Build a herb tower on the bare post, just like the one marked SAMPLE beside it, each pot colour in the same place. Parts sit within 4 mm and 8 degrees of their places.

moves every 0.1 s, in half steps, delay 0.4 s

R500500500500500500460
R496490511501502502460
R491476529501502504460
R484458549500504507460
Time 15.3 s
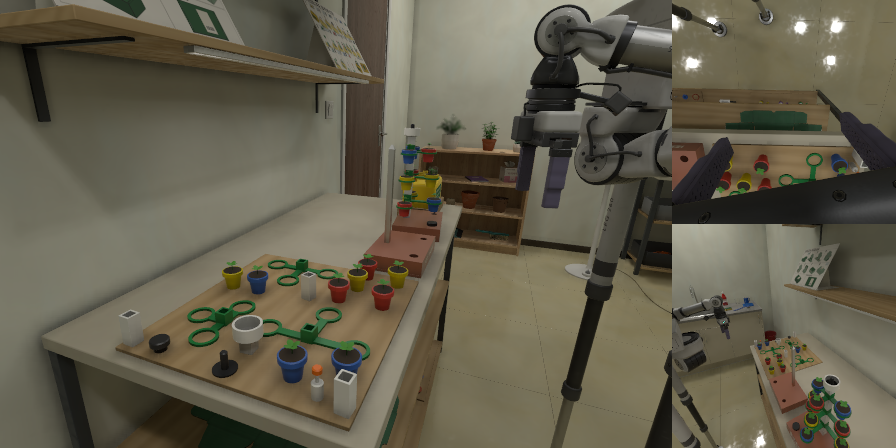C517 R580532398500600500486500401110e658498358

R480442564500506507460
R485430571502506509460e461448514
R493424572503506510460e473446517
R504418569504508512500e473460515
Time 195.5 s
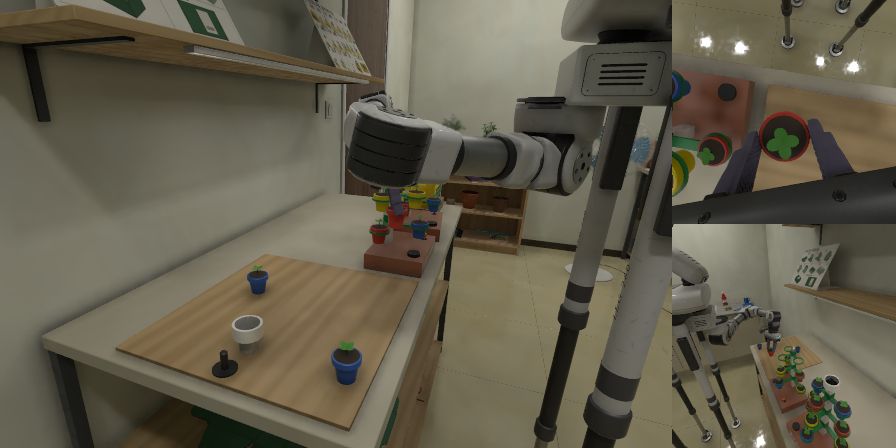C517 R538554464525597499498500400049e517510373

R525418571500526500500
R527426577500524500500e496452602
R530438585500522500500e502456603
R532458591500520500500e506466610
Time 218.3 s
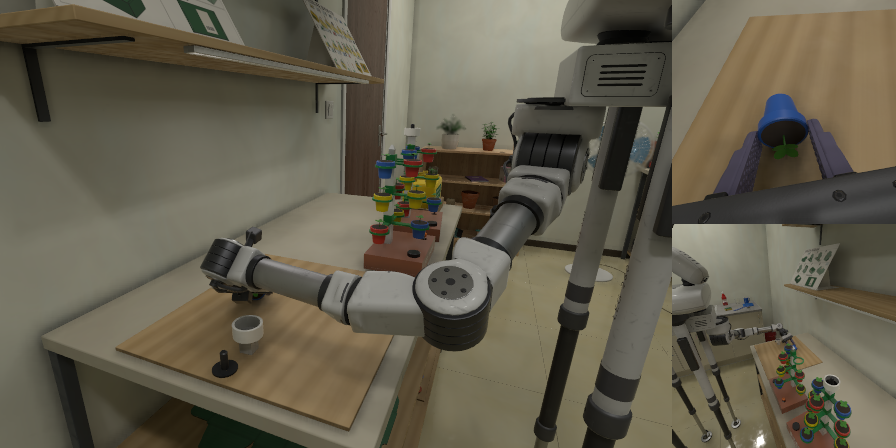C517 R457593442502564577600500498048e537555357

R564440567474520505500
R564442567474520505500
R563442568475522506500
R561444569475522506500
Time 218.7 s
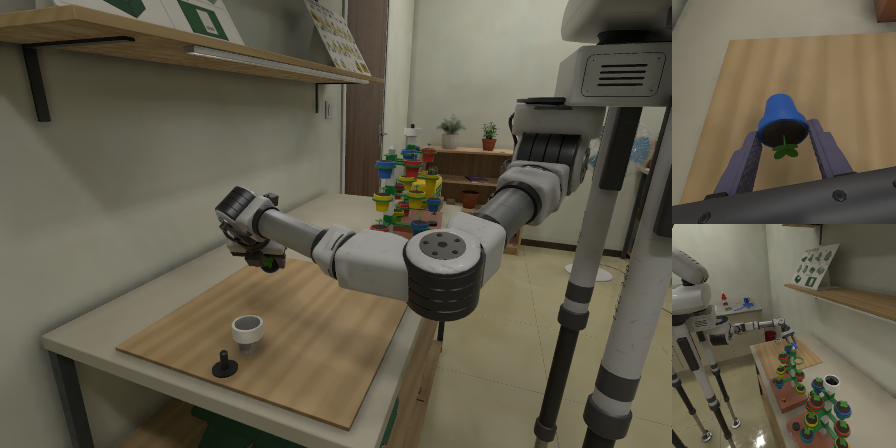C517 R466582451509574566599501486048e533544357

R561444569476522508500
R561444572474522509500
R558442572476522511500
R559444573476520511500
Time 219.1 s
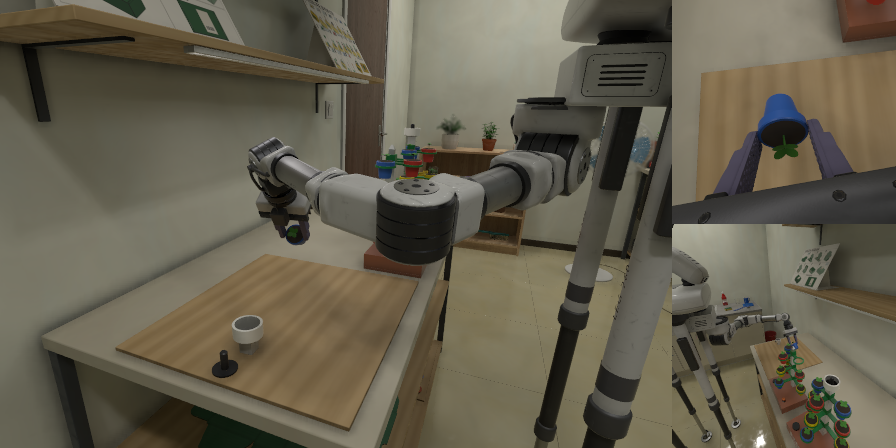C517 R479570465514586549596501472048e524529363

R556444573477520512500
R555444574477522512500
R551442576478522514500
R550444578477522517500
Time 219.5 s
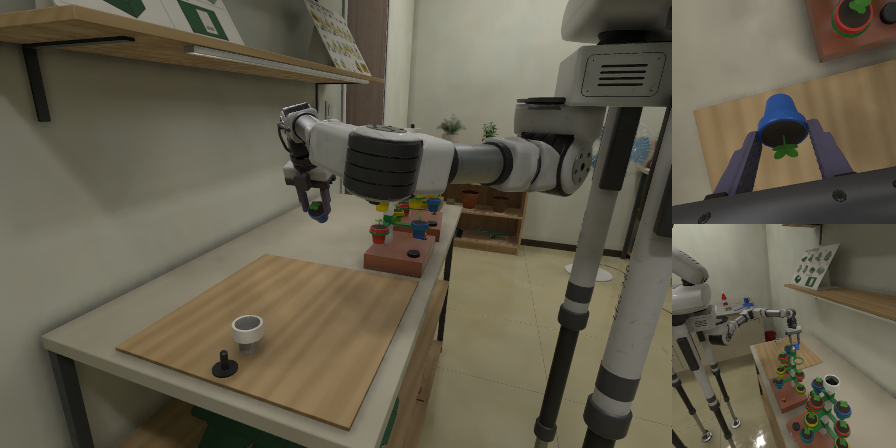C517 R492559479514594531590500457048e515513377

R550444578477522517500
R550444578479522518500
R550442578479522518500
R551442576480522520500
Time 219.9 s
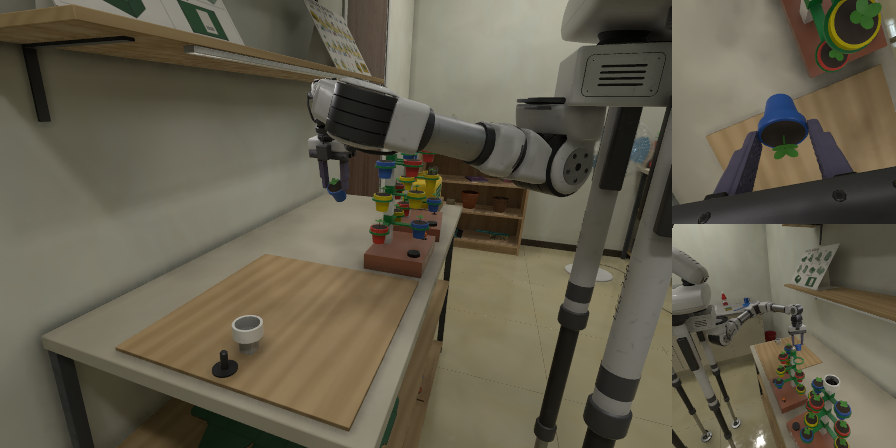C517 R503547494509599513583500444048e510499397

R556442576480522520500
R561446569483520520500
R571448562483520520500
R581458549485520521500
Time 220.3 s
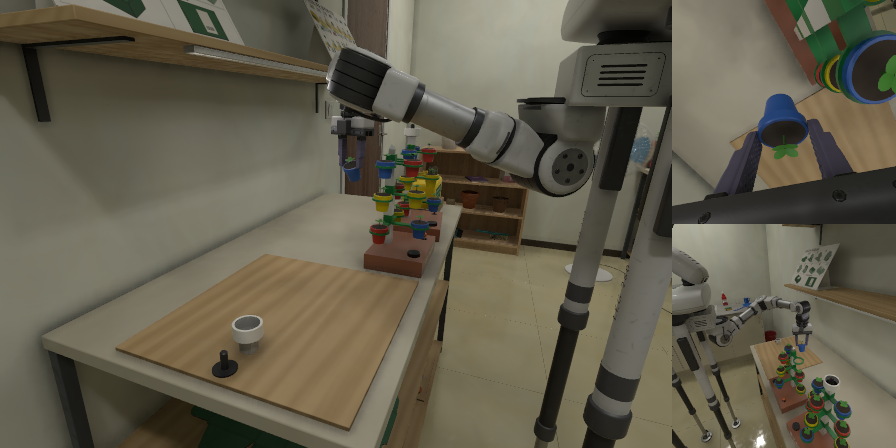C517 R513536510497600497573500432048e511486421

R592470537485520521500
R588488522487518520500
R572502514489516518500
R546510506491512512500
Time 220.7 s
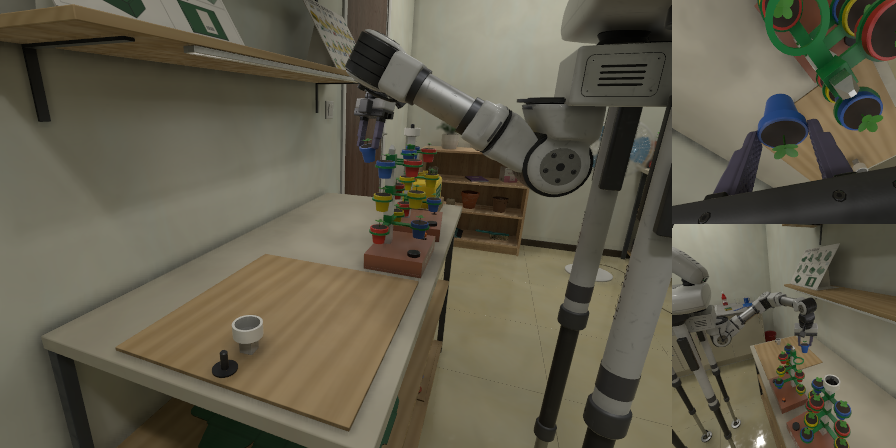C517 R525525524482597485563500422048e520477444

R521508502
hold
hold
hold
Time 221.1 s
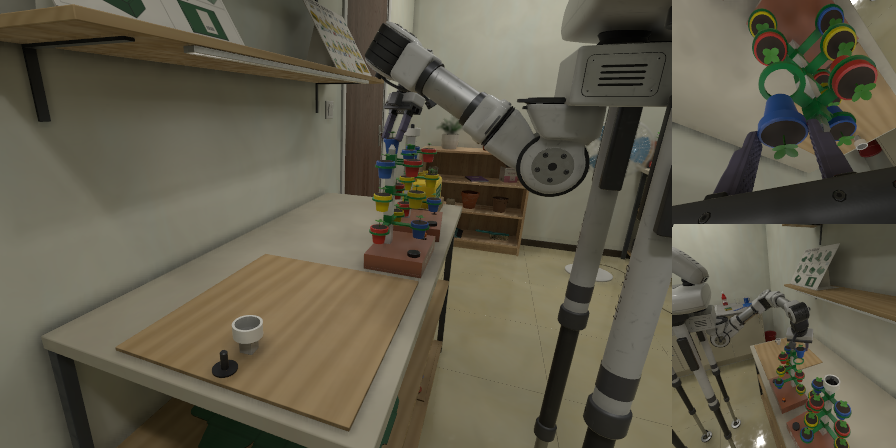C517 R543521529466592480552500414048e530472457

R500516500
R497532500
R497542500498500501500
R499540498
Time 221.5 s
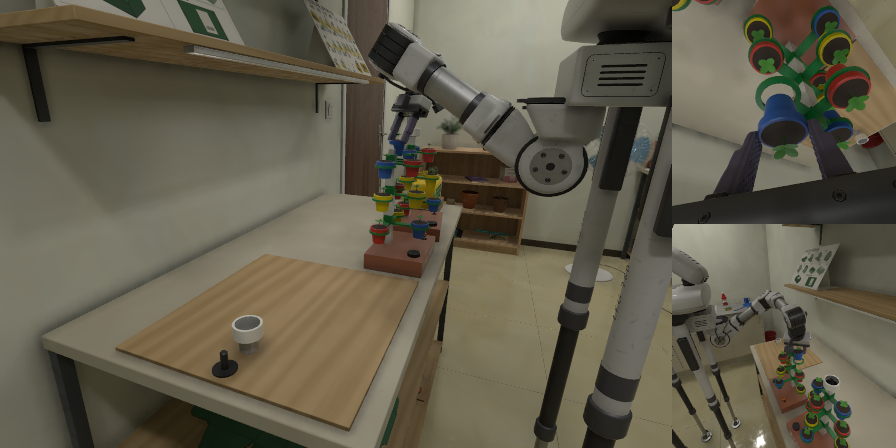C517 R545522529463591478550499413048e531472459

R503536500
R500530500
R500518500
hold
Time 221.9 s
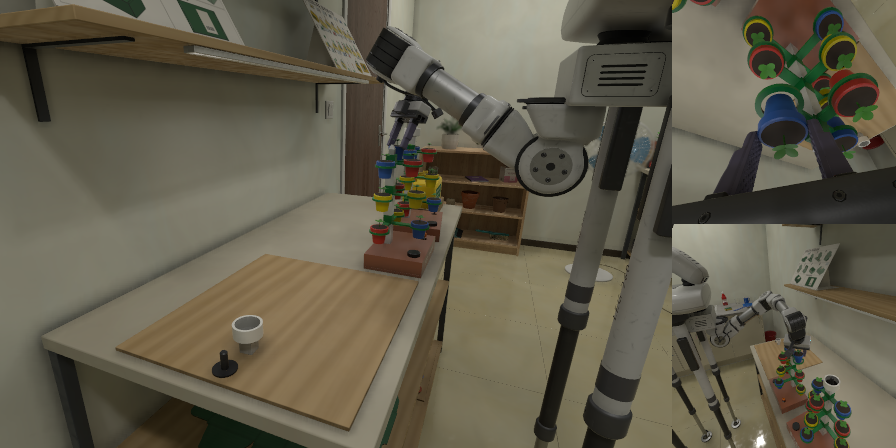C517 R545527529463590478550499413048e530474459

hold
R500500500500500500518
hold
hold
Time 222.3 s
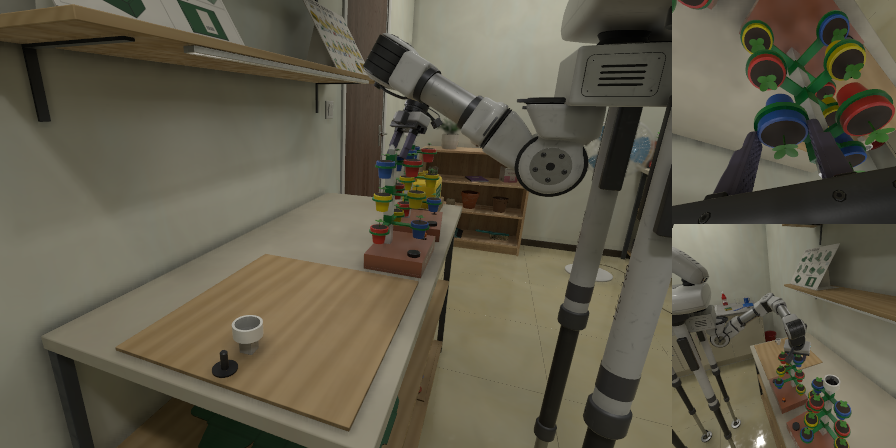C517 R545533529463590478550499413048e528476460

hold
R501496502
R510474507
R519454509503500500500
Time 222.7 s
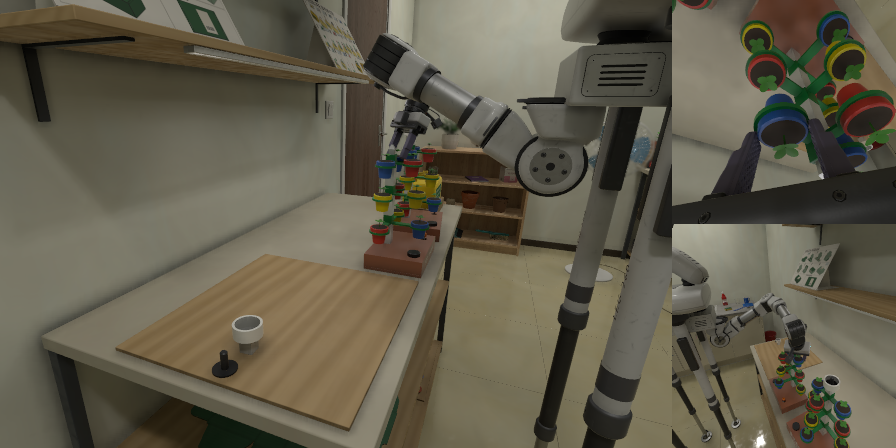C517 R545534529463590478550499413058e528476460

R514448492505498496500
R498456467507496490500e473504460
R472474436508496484500e447518425
R455494412510494483500e437520395
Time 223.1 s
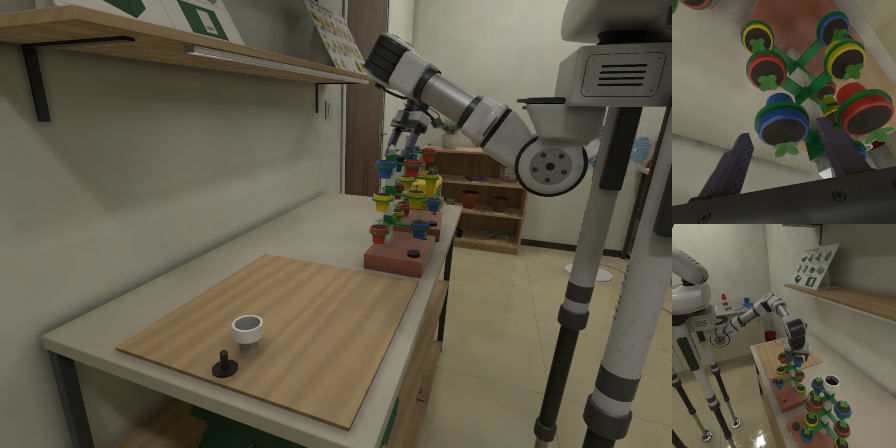C517 R546532530463590478550499413066e529476461

R446506400509494486500
R445510399509494486500
R442512401508496484500
R439512401508496484500
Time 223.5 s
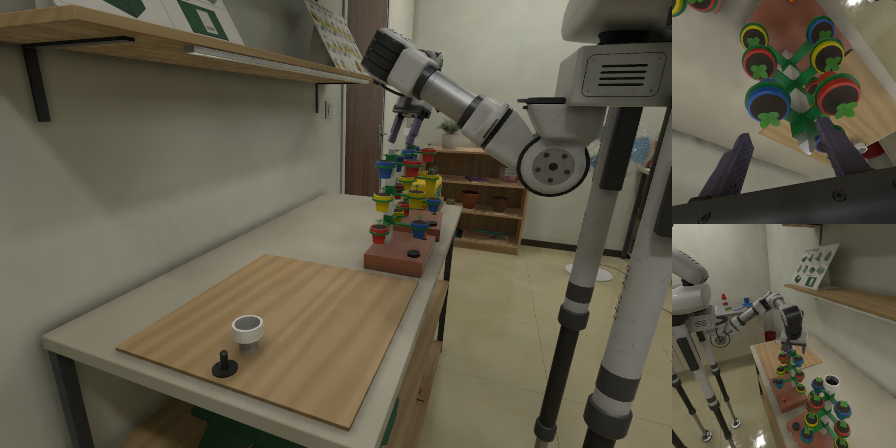C517 R546523524469593482551500414066e525475453

R439510401508496487500e487524368
R439508401506496488500e498526370
R439508404506496488500
R436510403506496488500
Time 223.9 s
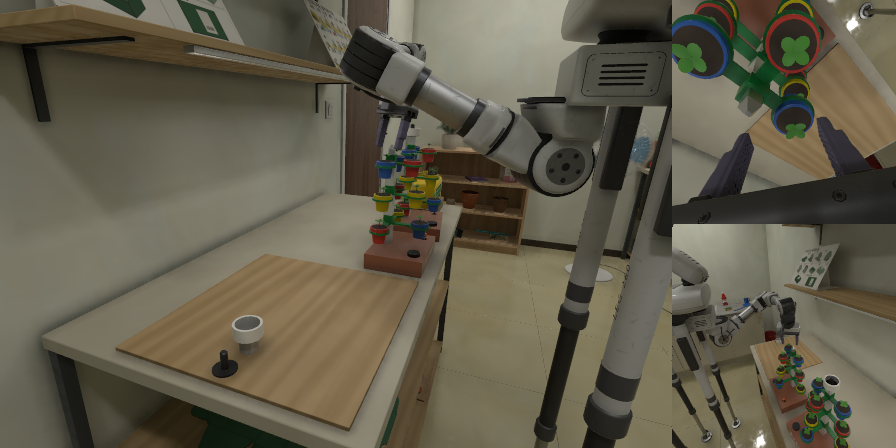C517 R534525504480597487554501416066e515479427

R434512404507494490500e520534386
R434514404507496490500e531526390
R435518406507496490500e543512396
R435524406507496490500e543520406
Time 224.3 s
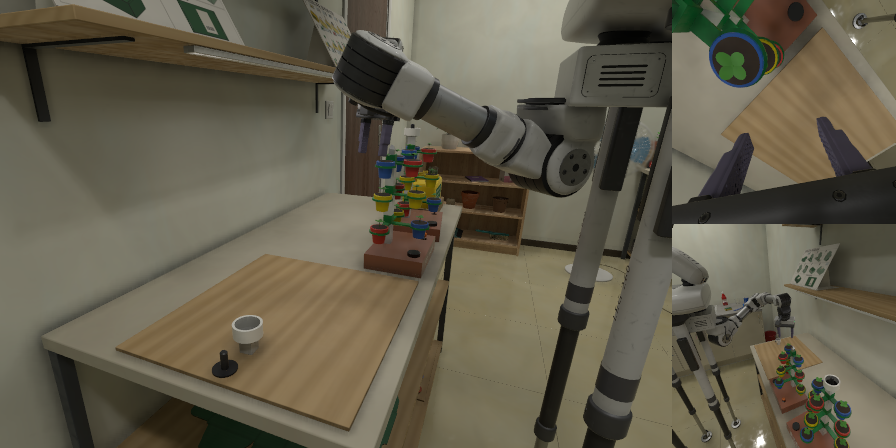C517 R522526484489599493556500417066e513486401

R435532409507496490500e545516417
R436540410506496491500e544516428
R439548414506496491500e538526437
R441554417507496492500
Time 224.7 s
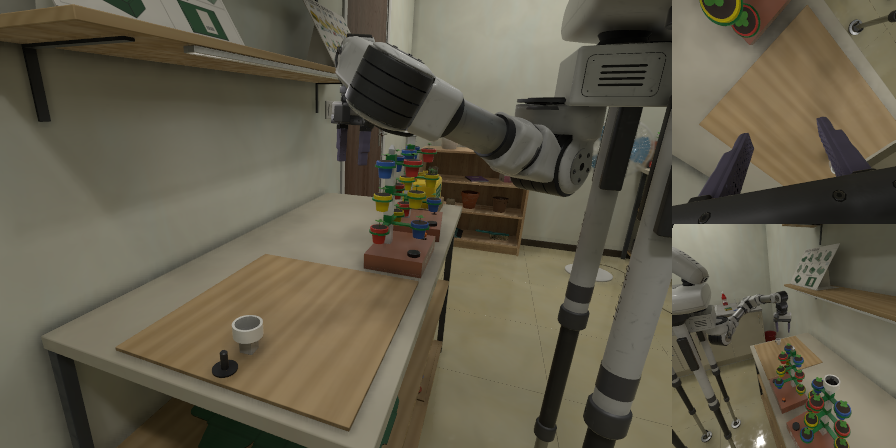C517 R509529465497600498559500419066e519492378

R444562417507498492500
R445566419505498494500
R447568422505498494500
R450572425505496494500
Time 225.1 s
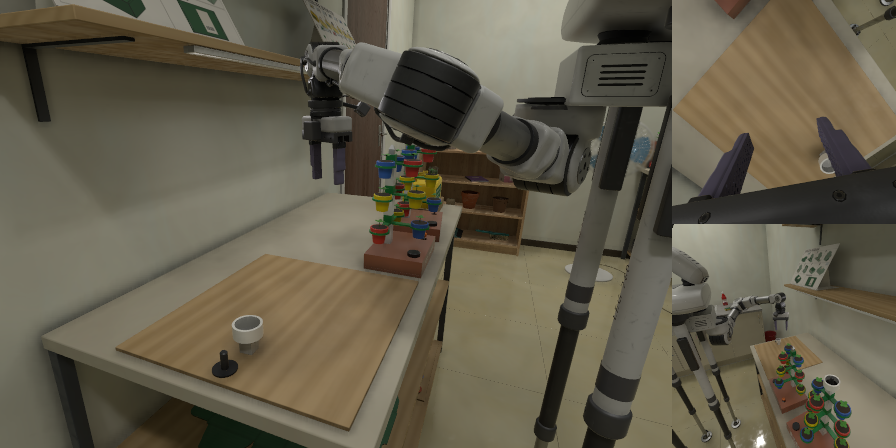C517 R496537446504600503561500421066e528496363

R450576425505496494500
R449578428505498494500
R452578428506498491500
R452578428506498491500
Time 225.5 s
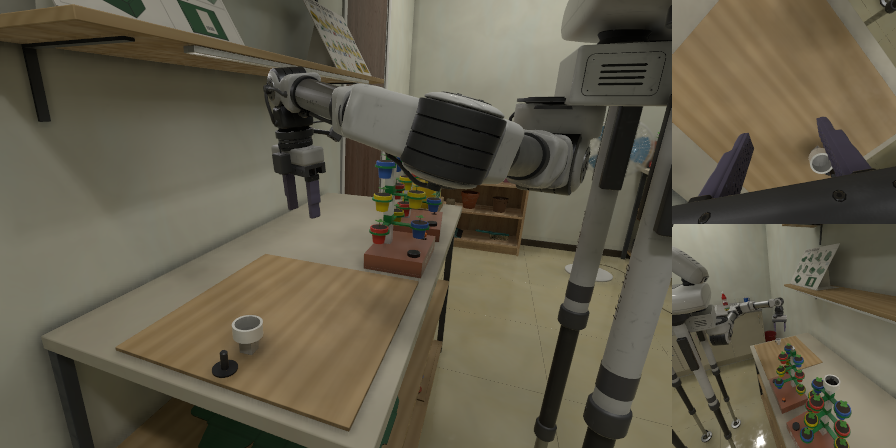C517 R484550430509599508562500422066e532508354

R452580428505496494500
R454576432506496495500
R462562441505498494500
R470546455504498495500
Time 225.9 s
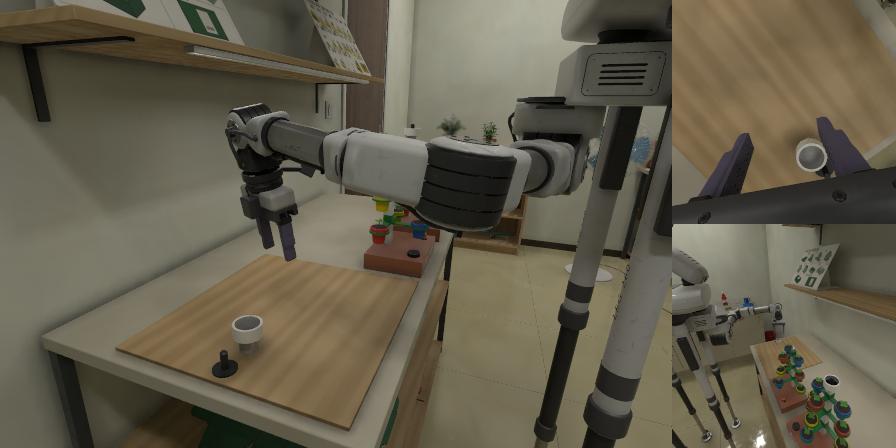C517 R474566415515598513564500423066e535518350

R482526476
hold
hold
hold
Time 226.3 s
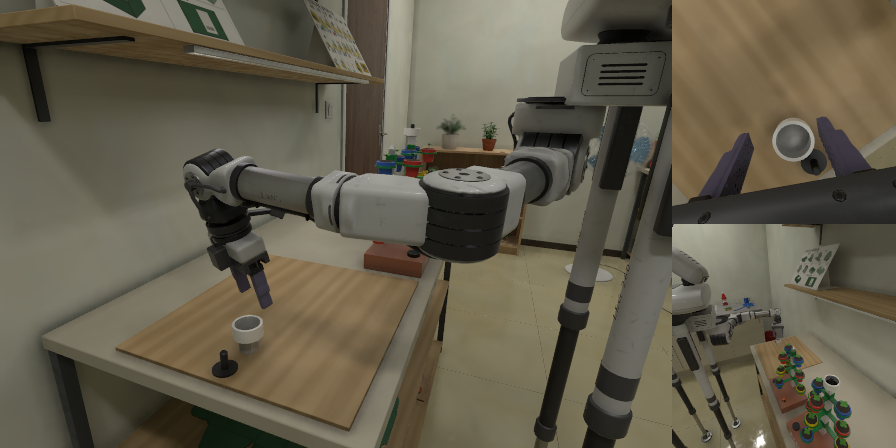C517 R465581401520596518566500425066e535526351

hold
R500518500
R497538500
R497550500
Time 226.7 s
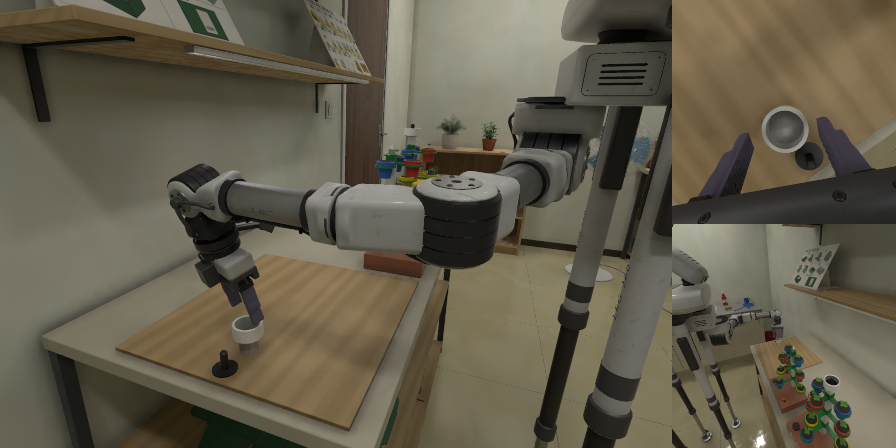C517 R463584398520596518566500425066e534528352

R498544501
R500528500
hold
hold
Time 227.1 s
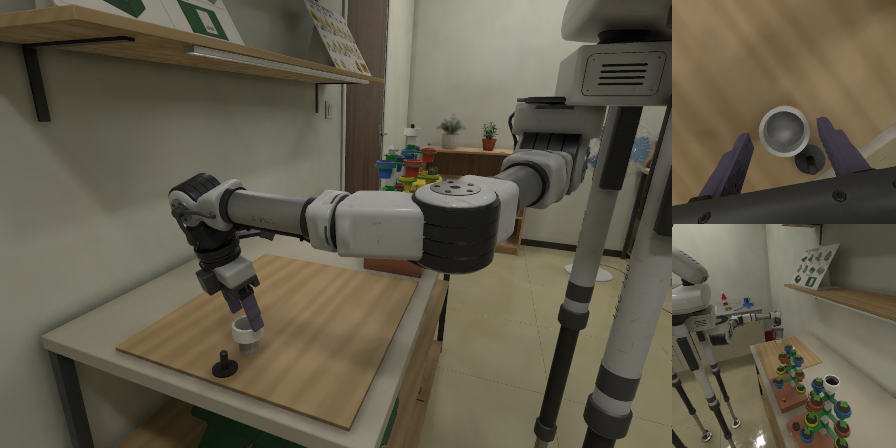C517 R462589398520596518566500425066e534529352

hold
R500500500500500500484
hold
hold
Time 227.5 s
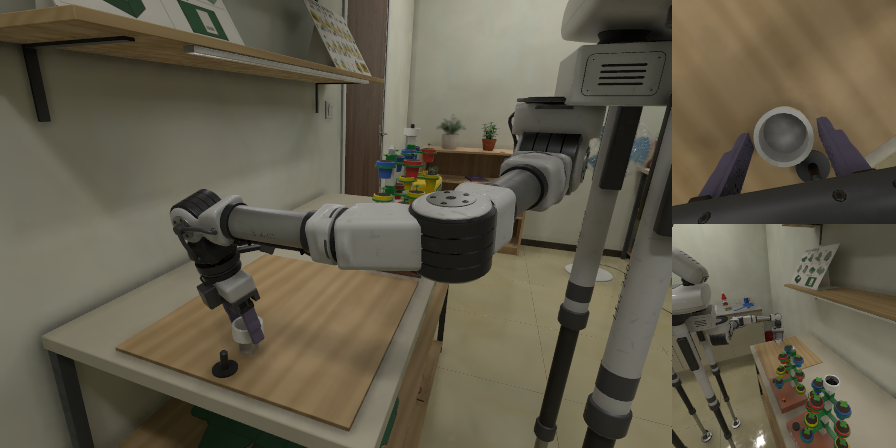C517 R462594398520596518566500425066e534532352

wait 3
R501484502
R502460503
R513436518
R528426541
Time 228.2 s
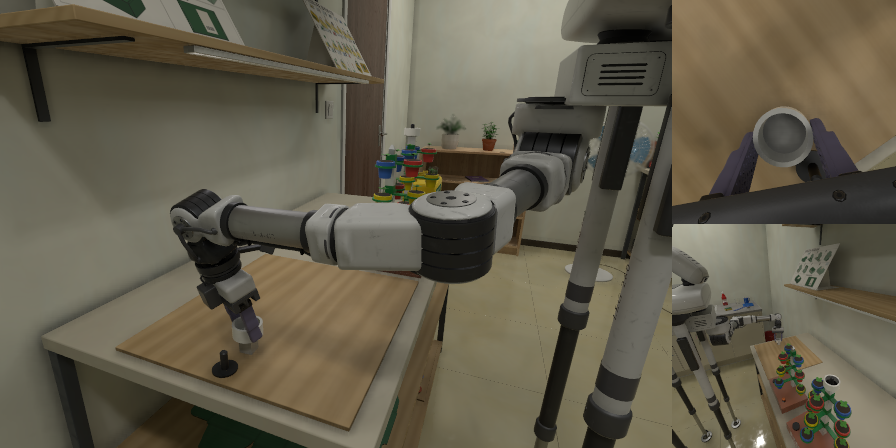C517 R462594398520596518566500425053e534532352

R542424564500502500500
R549426576
R552430581
R553432582
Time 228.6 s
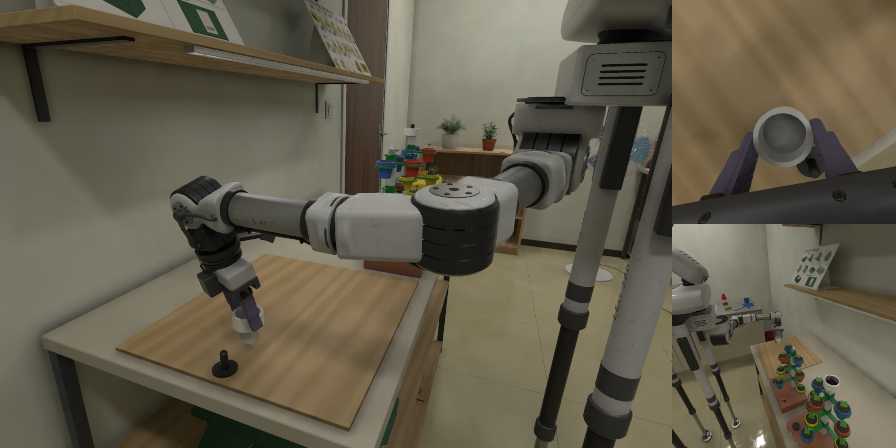C517 R464585401520596518566500425053e534527351

R555434584502502499500
R555434584
R556436586
R556438586
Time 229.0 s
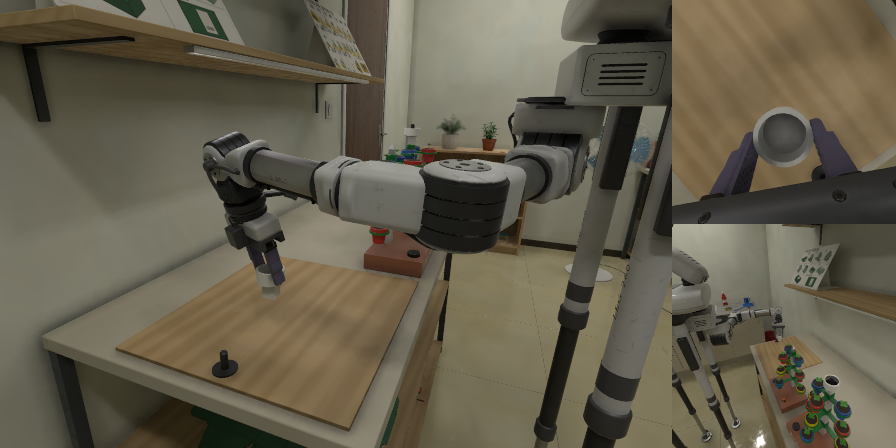C517 R473572414520596518566500424053e534522351

R556440586500502500500
R556440586
R556442586502502499500
R557442587
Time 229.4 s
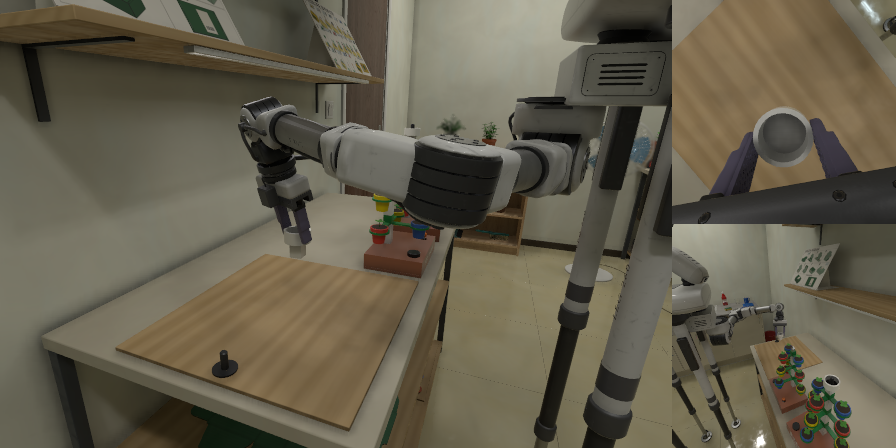C517 R484558431520596518565500424053e532516353

R557444587502502499500
R555444588
R557444587500502500500
R557442587
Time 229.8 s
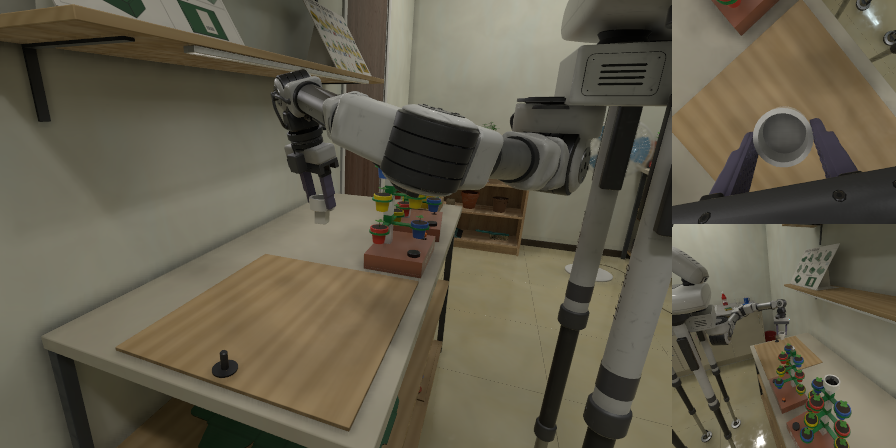C517 R496546448520596517564500423053e526509360

R556440586502502499500
R556438586502502499500
R555438584e487446577
R556438586500502500500
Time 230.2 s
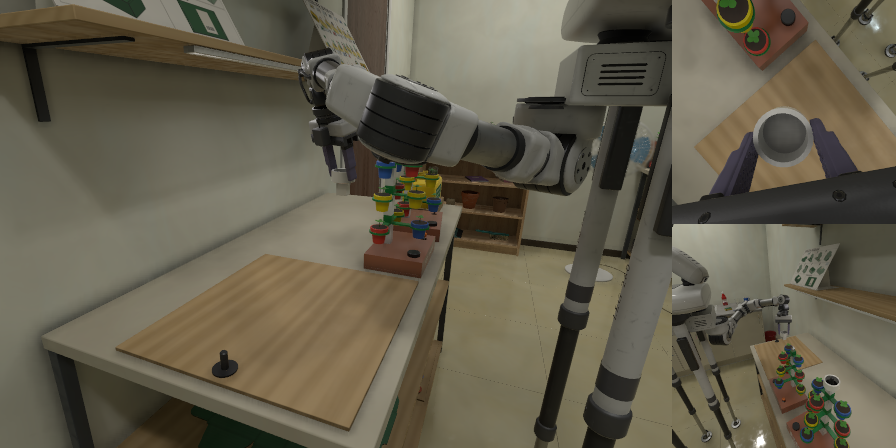C517 R507535466521596517563500423053e520500371

R556440586
R558444589502502499500e481482596
R558456592502502499500e484490599
R559470593e485500608
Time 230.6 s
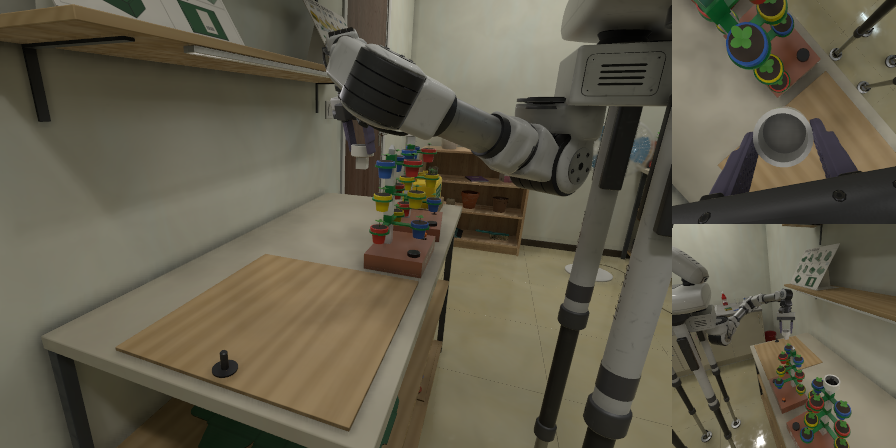C517 R519523483521596517562500422053e516490386

R556484586e491504599
R548498572e495506581
R529506546
R513504520
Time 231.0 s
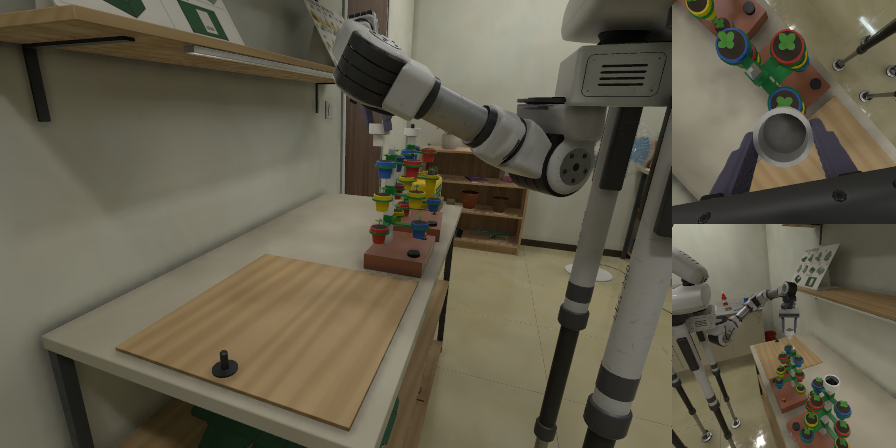C517 R532511503522596517561500421053e513484411

hold
R500500500
R500500500500502500500
hold
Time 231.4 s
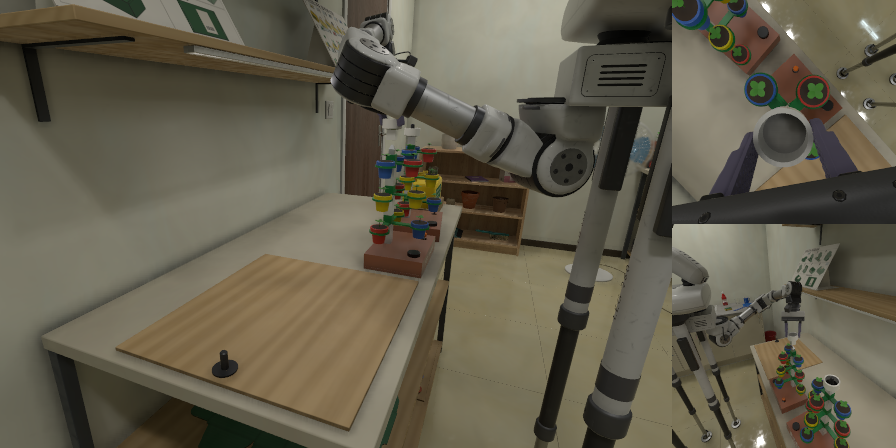C517 R540510516522596517561500421053e512484422

hold
R499514498
R499526498
R498532501
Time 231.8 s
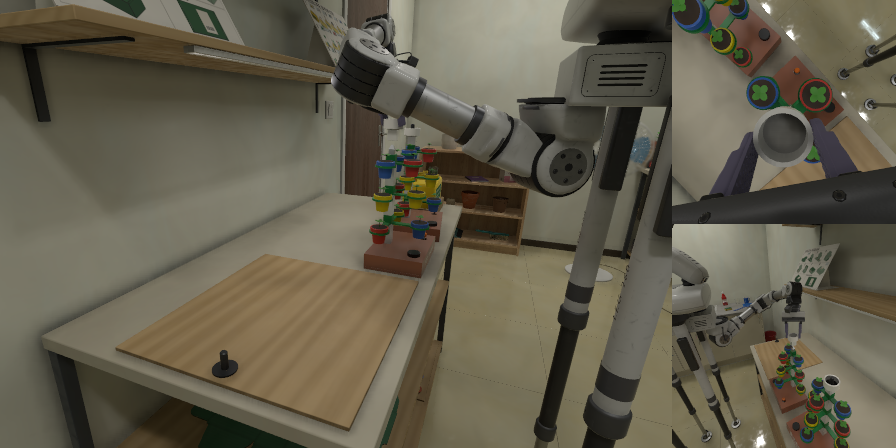C517 R541510516522596517560500420053e512484422

R500530500
R500528500
R500526500
R500516500
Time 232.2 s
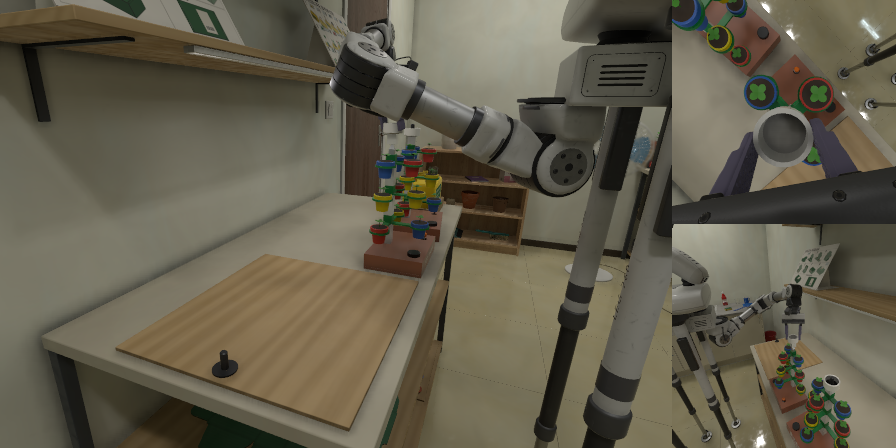C517 R540513516522596517560500420053e512485422

hold
hold
hold
R500500500500500500511
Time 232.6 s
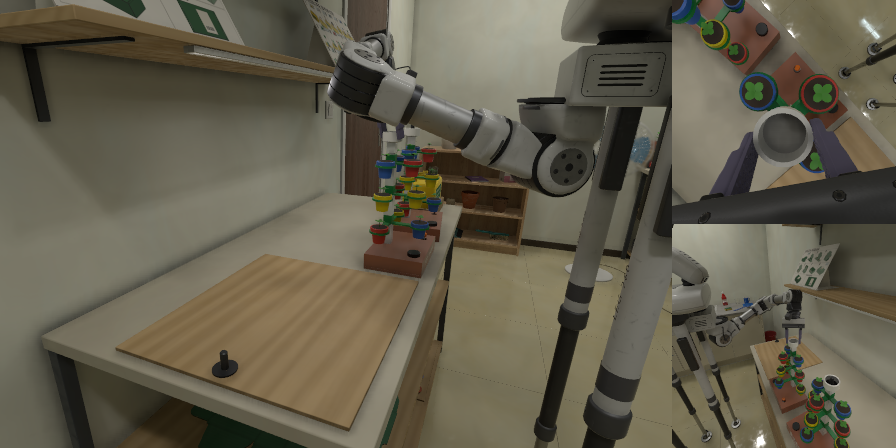C517 R540519516522596517560500420053e511488421

hold
hold
hold
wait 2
R496486498
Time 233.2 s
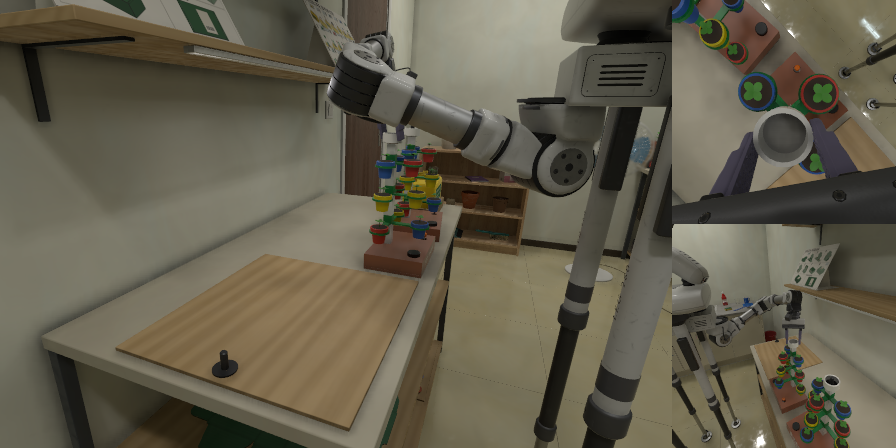C517 R540519516522596517560500420054e510489421

R491464494
R482460479
R468480457500500503500
R453510433
R445530419497500502500
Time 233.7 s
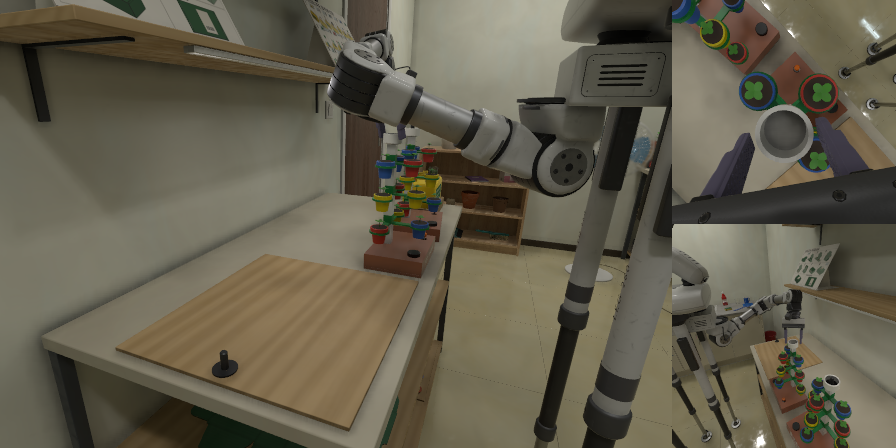C517 R540517516522596517560500420064e511488421

R441540410497500502500
R441546410
R441548410497500502500
R441550410497500502500
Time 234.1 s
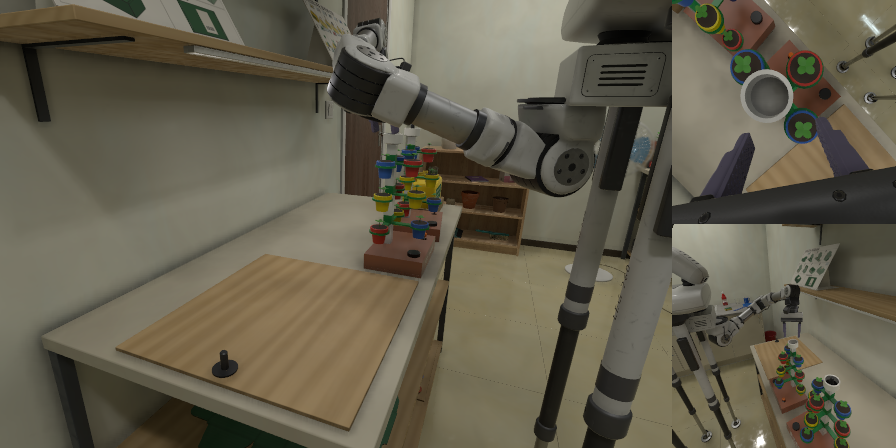C517 R533515506521596516560501420064e511488414

R442550411497500502500
R443550410497500502500
R443550410e532518419
R442552411498500504500e541502417
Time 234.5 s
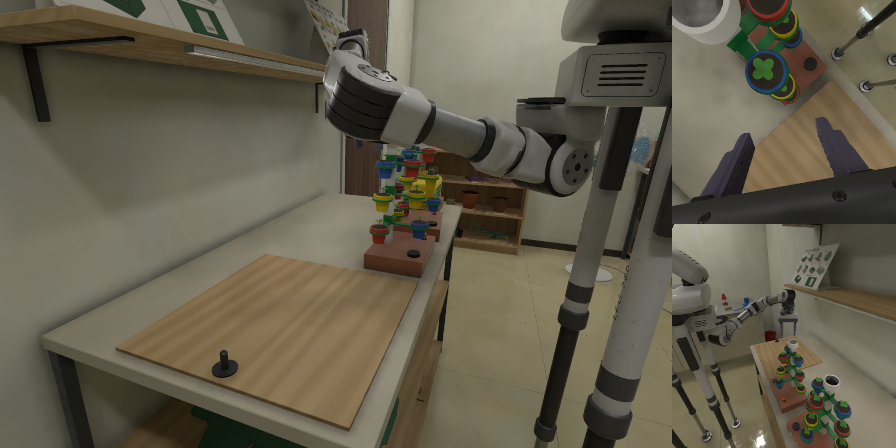C517 R521524488519597515560500420064e511496396

R442550411498500504500e538510430
R443552413498500504500e534528438
R443554413497500502500
R442554411497500502500
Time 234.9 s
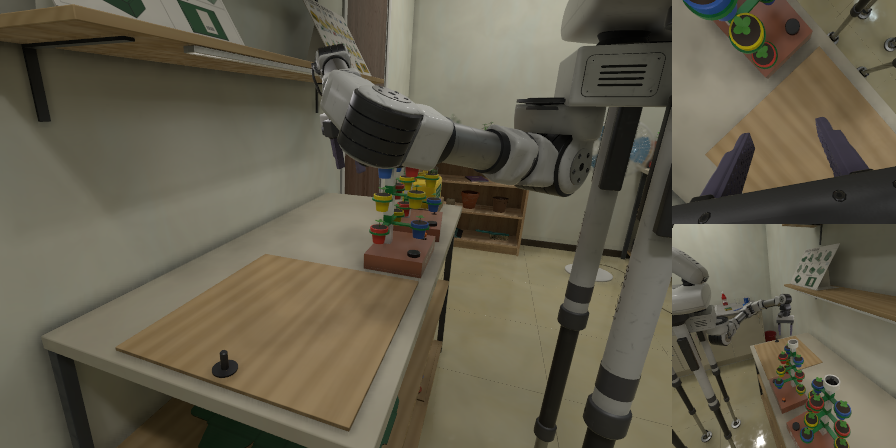C517 R509535470518597514560500420064e515504379

R442552411496500505500
R442554411495500506500
R440554412493500508500
R442554411491500512500
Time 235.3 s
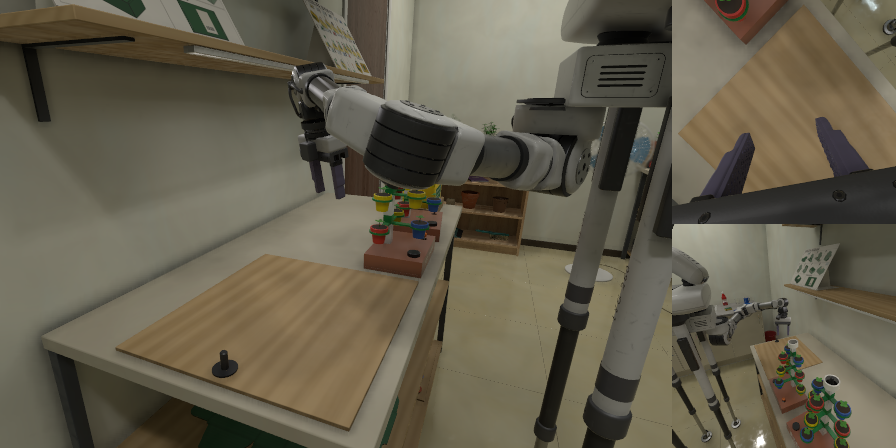C517 R497545452516598512560500420064e523509365

R442552411490500513500
R445550409491500512500
R444552407493500508500
R444550407495500506500
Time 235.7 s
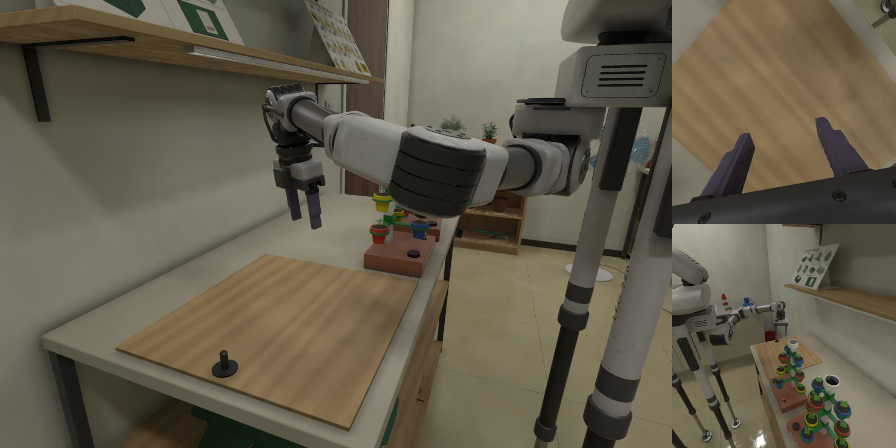C517 R485556434512599509560500420064e529515357

R445550409496500505500
R448550409496500505500
R448552409496500505500
R448552409496500505500
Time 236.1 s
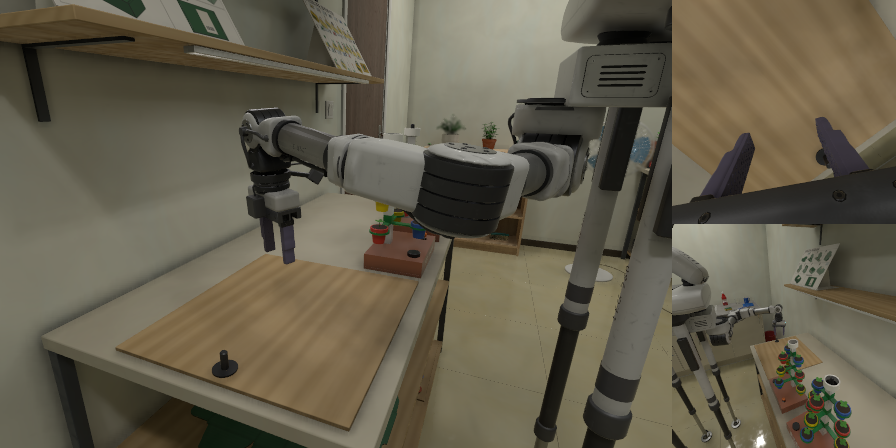C517 R472568413505600503560500420064e536520350

R452548418496500505500
R462540436
R475526459
R489512481
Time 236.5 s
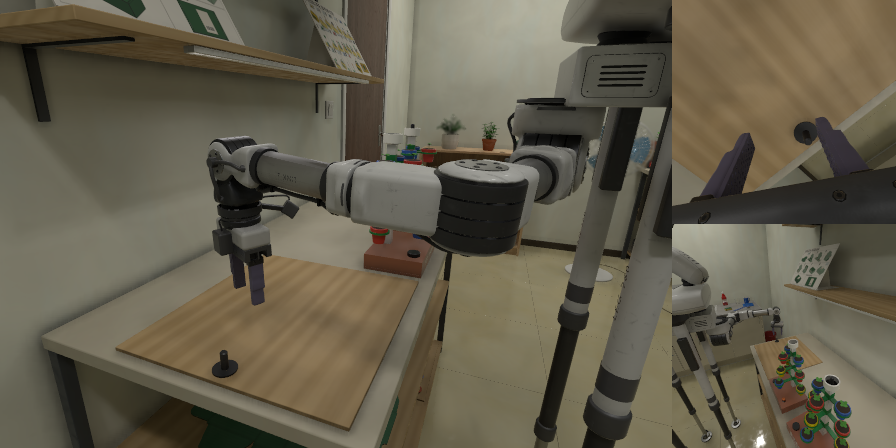C517 R462577397502600502560500420064e538523348

hold
hold
R498526501500500503464
R498552501
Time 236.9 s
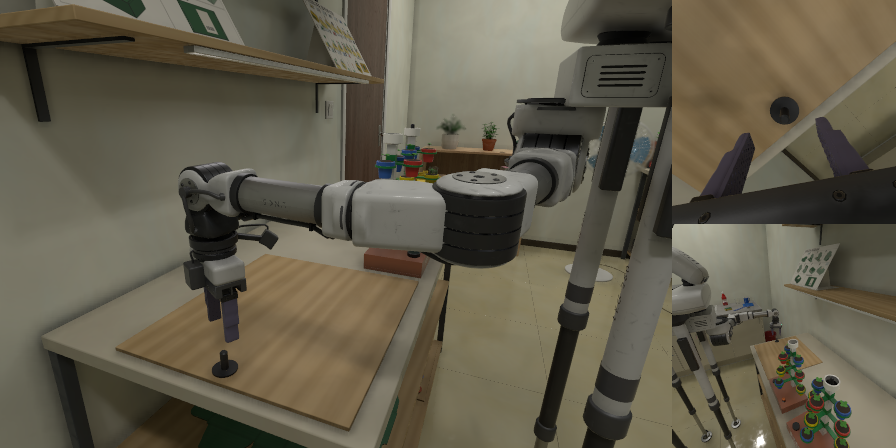C517 R456585385500600500560500420064e538526348

R500566500500500500500
R500560500
R500538500
hold
